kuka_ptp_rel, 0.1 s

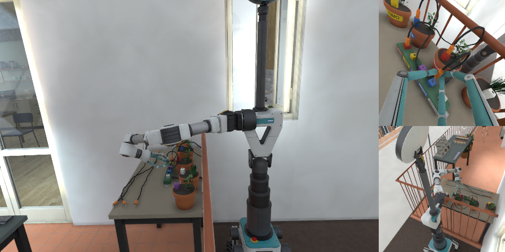R joints 95 52 103 79 31 100 21, -33 -613 117, -43 75 -50, 86 51 3, 6, tips 0 -20 197, 3 3 199, -4 2 199. Torso joints 336. Base. Camera 1339 -369 746, -96 -6 -27, -4 100 -6

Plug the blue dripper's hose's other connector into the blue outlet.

PTP_REL {A1 -0.01, A2 0.02, A3 0.07, A4 0.02, A5 -0.01, A6 -0.07, A7 0.03}
GRIP(44.9)
